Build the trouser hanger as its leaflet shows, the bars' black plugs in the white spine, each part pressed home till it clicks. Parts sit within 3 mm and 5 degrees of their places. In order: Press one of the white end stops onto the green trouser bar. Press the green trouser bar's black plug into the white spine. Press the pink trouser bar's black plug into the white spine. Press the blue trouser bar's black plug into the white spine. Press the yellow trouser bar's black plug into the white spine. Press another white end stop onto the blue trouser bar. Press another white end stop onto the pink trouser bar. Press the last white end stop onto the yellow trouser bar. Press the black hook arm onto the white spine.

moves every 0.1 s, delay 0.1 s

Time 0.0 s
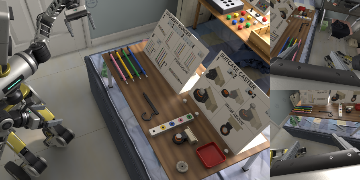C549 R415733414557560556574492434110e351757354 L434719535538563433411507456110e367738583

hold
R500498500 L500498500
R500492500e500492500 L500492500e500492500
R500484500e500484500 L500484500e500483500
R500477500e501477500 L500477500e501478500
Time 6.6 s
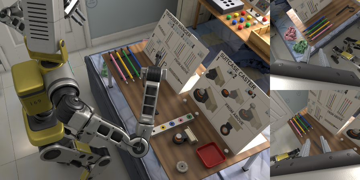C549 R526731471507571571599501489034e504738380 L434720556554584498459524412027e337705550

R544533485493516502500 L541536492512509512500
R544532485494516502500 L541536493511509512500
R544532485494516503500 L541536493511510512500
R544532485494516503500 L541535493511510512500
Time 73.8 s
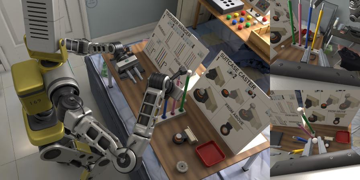C549 R545715431543579544572500430019e496712352 L507743470554531422418500443027e422757549

R472471519500492500500
R482480517500494501500
R491490515500496501500
R498497511
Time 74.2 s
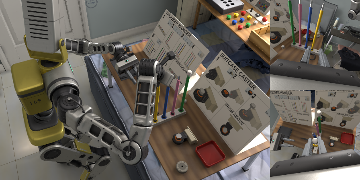C549 R534704438538579548579500438019e501709358 L506743470554531422418500443027e422757549

R502501508
R503501505
R502501502
hold
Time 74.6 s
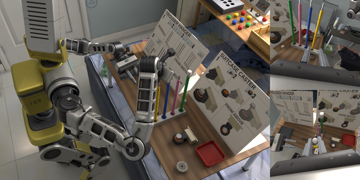C549 R535704441537579549579500439019e504709362 L506743470554531422418500443027e422757549

hold
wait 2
R504502504500499500500
R508505509
R511508512
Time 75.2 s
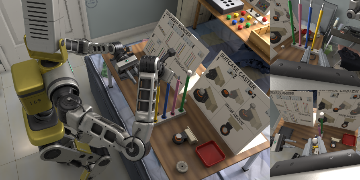C549 R536704442537579549580500439019e504709362 L506743470554531422418500443027e422757549

R510508511
R506507507
R503505503
R502503501
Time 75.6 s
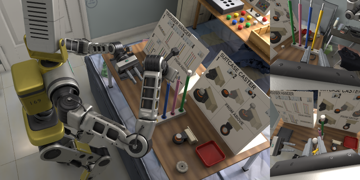C549 R539707446537579549580500440019e506710365 L507743470554531422418500443027e422757549

hold
hold
hold
R499500500
R499501500
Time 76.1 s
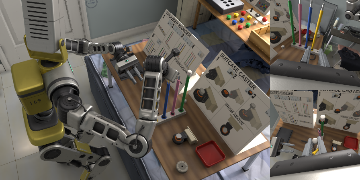C549 R540708447537579549580500440019e506711365 L506743470554531422418500443027e422757549

R499503500
R500505500
R500505500
R500505500
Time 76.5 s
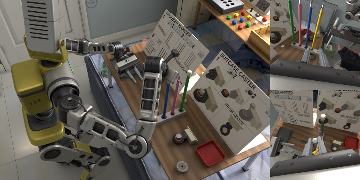C549 R540710447537579549580500440019e505711365 L506743470554531422418500443027e422757549

R500505500
R500506500
R500506500
R500505500
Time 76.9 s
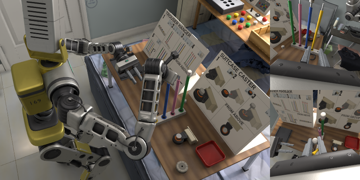C549 R539712447537579549580500440019e505712364 L506743470554531422418500443027e422757549

R500507500
R500509500
R500511500
R500513500
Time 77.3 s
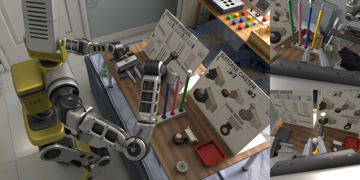C549 R539712447539578550580499440019e504713363 L506743470554531422418500443027e422757549

R500516500
R501518500
R501501500500500500500
hold
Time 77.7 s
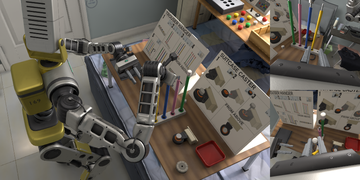C549 R539712447540576551580499440019e503713362 L506743470554531422418500443027e422757549

hold
hold
hold
hold
R500500500500500500519
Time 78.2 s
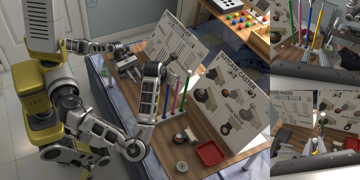C549 R540712447539577551580499439019e504713362 L506743470554531422418500443027e422757549

hold
hold
hold
hold
R498494497 L496499502498500501500
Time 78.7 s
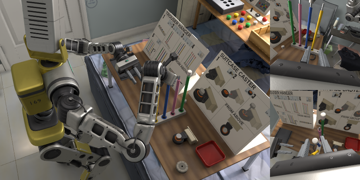C549 R540712447539577551580499439038e504713362 L506743470554531422418500443027e422757549

R495487494 L490497504495499502500
R490480488 L482495507492498503500
R486476482 L476493510489497504500
R480473474 L471492513486496505500
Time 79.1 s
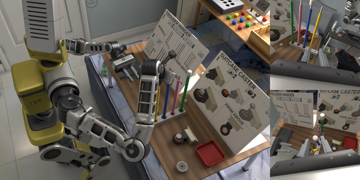C549 R537706443539577551580499439038e503711361 L501741472555526421419492442027e418758550

R475472469 L469491514484496505500
R474474467 L469491514484496506500
R476478469 L470492514484495506500
R480483474 L473494515484494506500
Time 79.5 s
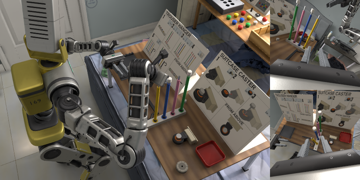C549 R527695430540576551580499439038e498706354 L488738478558513420425472440027e400759554

R485487481 L475495515484494506500
R491492489 L479497515484494507500
L482499515484494507500
L485502515484493507500
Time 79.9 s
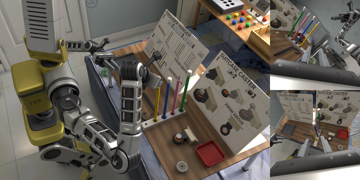C549 R521690423540576551580499439038e494704349 L478736484565500424434451443027e381757555

L488504514485492506500
R500500500 L493506514485492507500
L497507514485492507500
L500511514486492507500
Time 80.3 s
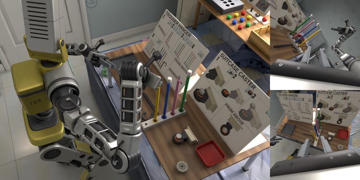C549 R521690423539577551580499439038e494704349 L473738491574491433446433449027e366756549

L503513514486491507500
L507515514486491508500
L510517513486491508500
L513520513487490508500
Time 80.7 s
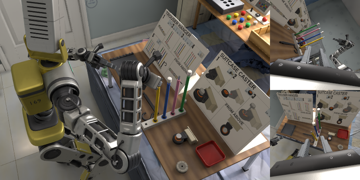C549 R521690423539577551580499439038e494704349 L475743497583487445460418459027e359759540

L515521513487490508500e502505495
L516521512488491508500e506503501
L515520511490491507500e508503502
L513516509492492506500e507504501
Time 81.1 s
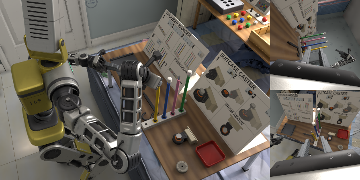C549 R521690423539577551580499439038e494704349 L481752502591488460475408471027e360762537

L510513507494494505500
L506508505497497503500
hold
hold
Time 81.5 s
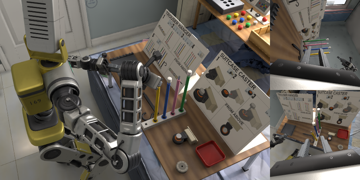C549 R521690423539577551580499439038e494704349 L485757505594490467482405476027e362763537

L500500499500500500500
hold
R500497500e499496499 L500496500e500497499
R500490500e499489499 L500489501e500489499
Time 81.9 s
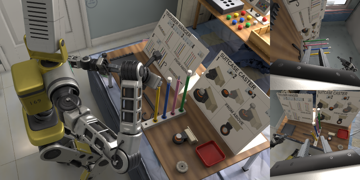C549 R521690423539577551580499439038e494704349 L485757504594491467482405476027e363763537

R500481500e500481500 L500481500e500481501
R500476500e502477502 L500476500e501477504
R500475500e503477503 L500475500e501476505
R500478500e501479501 L500478500e500478501
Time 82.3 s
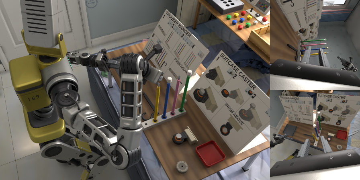C549 R521682423539577551580499439038e494697350 L485748505594491467482405476027e363756538

R500485500e496481496 L500484500e498483493
Le498492493
R500499500
hold
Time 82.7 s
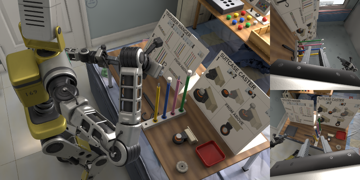C549 R521677423539577551580499439038e494689349 L485743505594491467482405476027e362749537

R500499500
hold
B500500499
B500500494
B500500484
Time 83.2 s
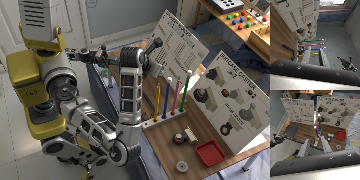C549 R521677423539577551580499439038e494690349 L485743505594490467482405476027e363749537

B500500472
R500500499 L500500499 B500500461
B500500452
B500500444
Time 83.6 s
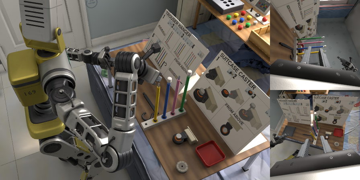C549 R519676414543577548575499434038e486690343 L489743499591491460480405477027e369749540

B500500436
R500500499 L500500499 B500500429
B500500424
B500500421
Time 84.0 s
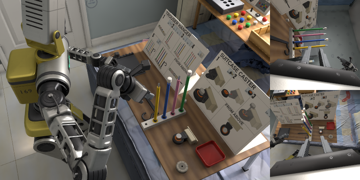C549 R511676394551577539561499421038e465690329 L497743482582490444476405482027e387749545

B500500420
B500500420
B500500421
B500500423
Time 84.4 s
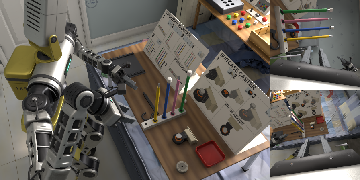C549 R496676370559577526541499409038e436690319 L503743459567490427473405488027e411750547

B500500428
B500500435
B500500442
R500500501 B500500451
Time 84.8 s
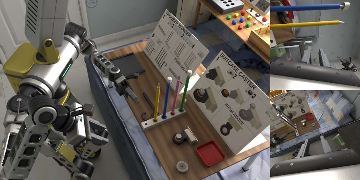C549 R478676353563577513521499402038e408690315 L504743438550490414471405494027e432750543

B500500460
L501500501 B500500471
R501500500 B500500481
hold
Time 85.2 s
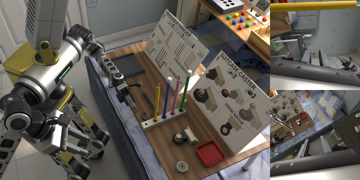C549 R466676345564577505508499400038e392690316 L502743426539490408470405497027e444749539

R501500501 L500500501
hold
hold
hold
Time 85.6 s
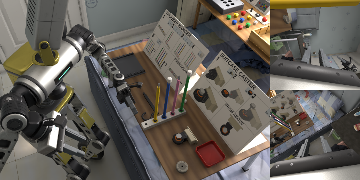C549 R465676344564577504507499400038e391690316 L502743425538490408470405498027e445749539

L505500505503501499507
L511501511506503498500
L518501518509505497500
L522502523512506497500e533462526
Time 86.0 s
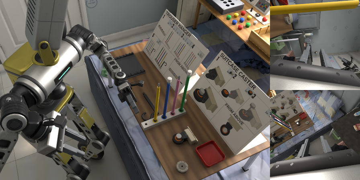C549 R465676344564577504507499400038e391690316 L504743428536494407469405494034e450746542

L526502528514506496500e533454527
L529502531515507495500e529453522
L530502532516508495500e524456517
L530502532516508495500
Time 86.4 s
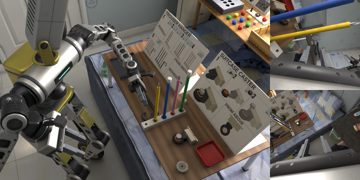C549 R465676344564577504507499400038e391690316 L515744439527511404462410479034e463728553

L530502532516507495500
L530502532516507495500
L530502533517508495500
L530503533517508495500
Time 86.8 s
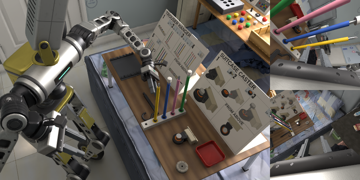C549 R464676344564577504507499400038e391690316 L527745453518532407453420464034e470713557

L530503532516507495500
L529505530516507495500
L526508524517508495500
L524511518517508495500
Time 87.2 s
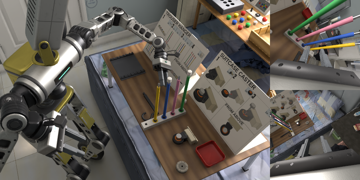C549 R464676344564577504507499400038e391690316 L540746467511552415442434452034e476708555

L522514512516508495500
L519517507516507495500
L518519503516507495500
L518519502517508495500
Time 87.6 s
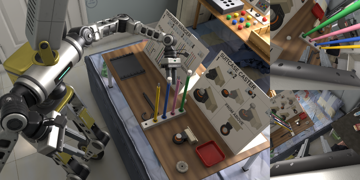C549 R465676344564577504507499400038e391690316 L549752472506571429432451445034e484715548

L518519502517508495500
L518518502516507495500
L518518503516507495500
L519518503517508494500
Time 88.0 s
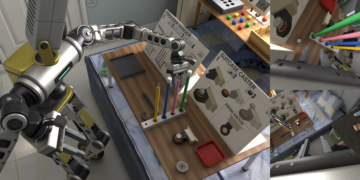C549 R465676344564577504507499400038e391690316 L557760473504585448423469444034e492719538

L519518503517508494500
L518518502516507495500
L516517502514506496500
L514517502512506496500
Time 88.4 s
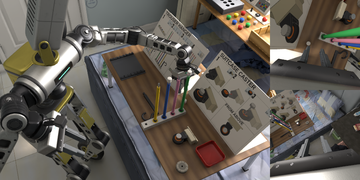C549 R465676344564577504507499400038e391690316 L565768475506595469415489448034e499720528

L511516502509504497500
L507514501506503498500
L503511501
L501508500501500499500
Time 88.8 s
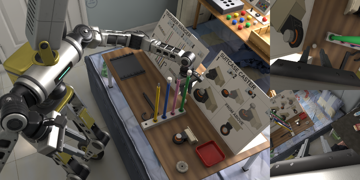C549 R465676344564577504507499400038e391690316 L569774475508598482412499453034e502721521

L500505500
hold
L500500500
hold
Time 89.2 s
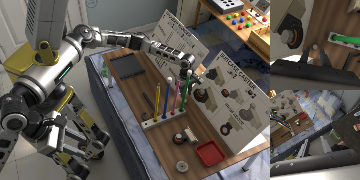C549 R465676344564577504507499400038e391690316 L570777475509598483412500453034e502722521

hold
L500505500
L500510499
L499515498
L499517498
L500517499
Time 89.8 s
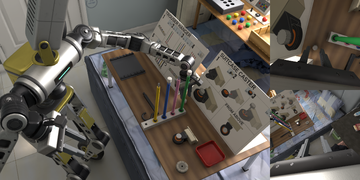C549 R465676344564577504507499400038e391690316 L570780475509598483412500453034e502723520

L500515500
L500511499
L500508499
hold
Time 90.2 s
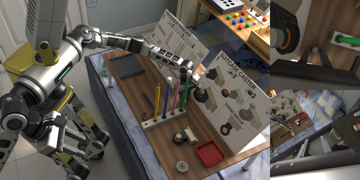C549 R465676344564577504507499400038e391690316 L569787475509598483412500453034e501725518

hold
L501500500
hold
L500500500
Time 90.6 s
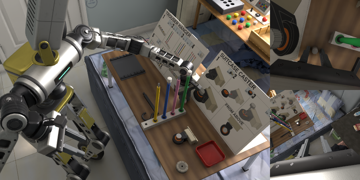C549 R464676344564577504507499400038e391690316 L570788474509598483412500453034e501726518

L500500500500500500466
hold
hold
hold
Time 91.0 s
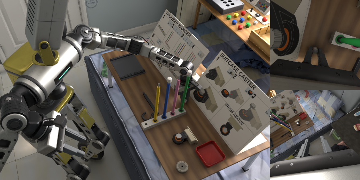C549 R465676344564577504507499400038e391690316 L570788474509598483412500453019e501726518

L500499500
L500491500
L499480500
L498467499499501500500
L497458497499502500500
